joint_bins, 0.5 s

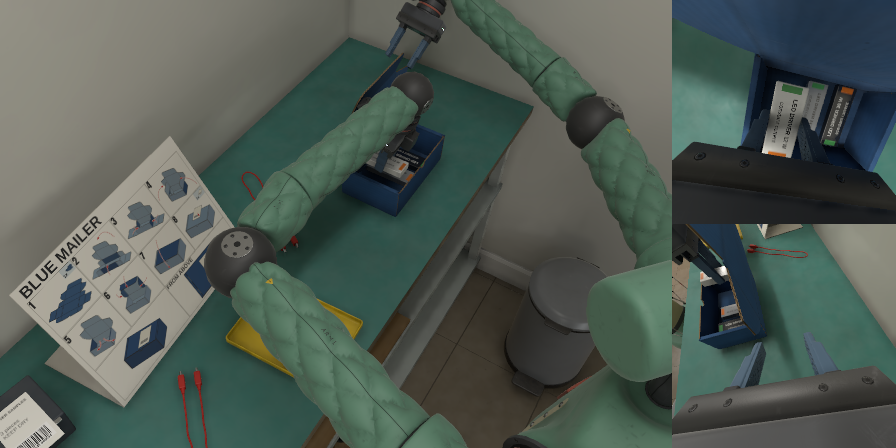R joints 83 38 -59 46 115 -104 -91, 990 -416 169, -11 73 -68, 97 23 9, 54. L joints 94 7 -87 87 81 -95 98, 788 -198 105, 20 7 -98, 34 -94 0, 39. Torso joints 459. Base. Camera 36 543 1127, 50 -40 -77, -62 -79 1

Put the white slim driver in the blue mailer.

126 129 128 129 128 129 127 126 112 129 118 126 113 142 128 67 133 128 128 128
